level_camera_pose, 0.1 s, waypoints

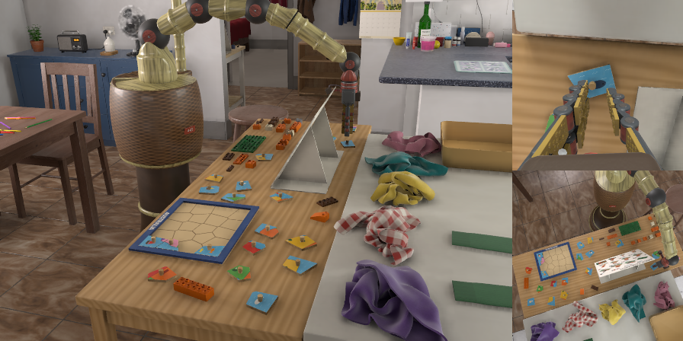R 356 658 2006, 0 100 -1, -19 -1 -98, 25. Base. Camera 725, -1 38 92, 100 3 0
R589665751500600499481499402025 B500500500

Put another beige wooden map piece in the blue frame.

R590667752500600499481499402025 B500501500
